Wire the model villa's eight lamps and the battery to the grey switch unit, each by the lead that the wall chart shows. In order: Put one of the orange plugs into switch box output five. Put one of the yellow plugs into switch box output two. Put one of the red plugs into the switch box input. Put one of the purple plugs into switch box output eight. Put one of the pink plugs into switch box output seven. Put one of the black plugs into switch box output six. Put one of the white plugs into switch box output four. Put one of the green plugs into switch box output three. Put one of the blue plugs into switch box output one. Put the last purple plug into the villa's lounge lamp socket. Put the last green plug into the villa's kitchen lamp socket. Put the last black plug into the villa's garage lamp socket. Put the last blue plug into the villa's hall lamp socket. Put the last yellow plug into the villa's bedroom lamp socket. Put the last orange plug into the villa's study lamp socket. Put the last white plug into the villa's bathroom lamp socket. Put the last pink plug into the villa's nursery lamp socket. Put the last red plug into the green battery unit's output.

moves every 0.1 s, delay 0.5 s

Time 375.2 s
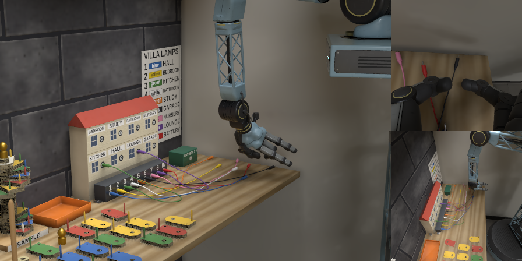C514 R566660817545576547581488442016t500479658i530625657m500519660r470625657e533493770

R504506506500504500500
R507512511500507500500
R509516515500509500500
R509518516500509500500
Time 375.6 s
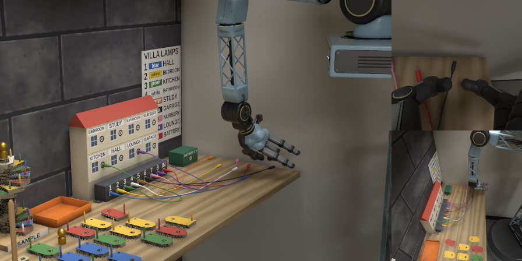C514 R567661818546576546580488441016t500479658i530625657m500519660r470625657e534494771

R509519514500508501500
R506516509500505501500
R504512504
R501506501
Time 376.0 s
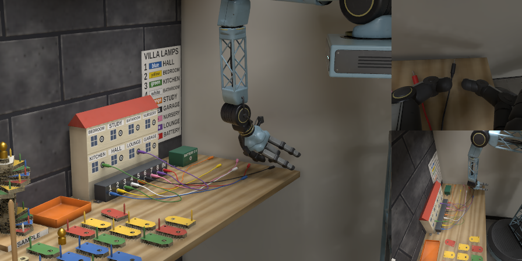C514 R570666823551576541573488433016t500479658i530625657m500519660r470625657e538498775

hold
hold
Rt500501501m500498500
Rt500504501m500494500
